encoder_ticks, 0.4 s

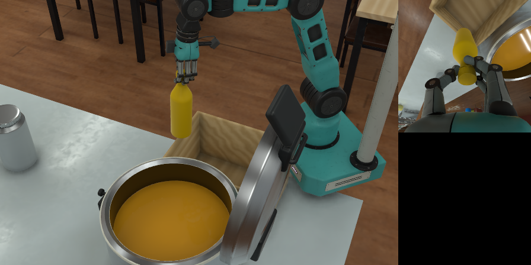R joints 3 14 77 -1 81 -92, 482 -24 454, 15 -1 -99, 1 100 0, 19, tips 0 -14 121, 19 6 120, 0 20 124, -19 10 121. Camera 809 1057 1302, -24 -69 -69, -94 34 -1
2086,2203,2922,2033,2971,1006,19,0,-14,121,19,6,120,0,20,124,-19,10,121

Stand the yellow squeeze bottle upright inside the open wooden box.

2006,2085,3102,2019,2913,1007,4,0,0,114,19,6,120,0,1,118,-19,5,119
